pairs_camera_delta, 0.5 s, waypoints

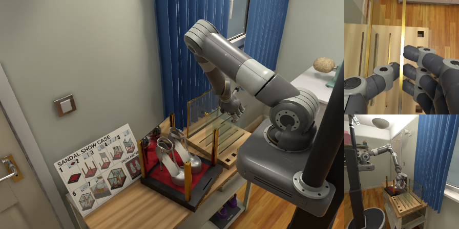R 350 4 1471, 40 50 77, 69 39 -61, 0, tips 0 -12 175, 30 10 177, 0 10 177, -30 10 178. Base. Camera 1814, -4 -82 -57

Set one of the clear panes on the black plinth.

position x=-13 y=-78 z=-77 rotation rx=-2.9 ry=+3.9 rz=-0.9 thumb thumb_x=+0 thumb_y=+19 thumb_z=-10 index index_x=+0 index_y=-10 index_z=-4 middle middle_x=+0 middle_y=-10 middle_z=-4 ring ring_x=+0 ring_y=-11 ring_z=-5 | base forward=+0 left=+0 turn_left=+0.0
